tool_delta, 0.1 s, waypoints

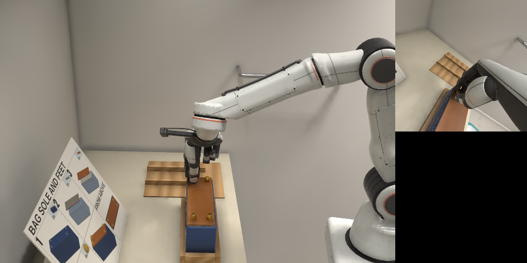R 13 722 1155, -2 100 1, -6 -1 100, 6, tips 20 53 177, 34 79 178, 9 80 178, -14 58 89, -30 56 81. Base. Camera 862, 2 45 89, 100 -4 0

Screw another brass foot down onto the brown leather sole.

R502501503499498576494t502506498i499498499m500498499r500499500l501500500 B499500500
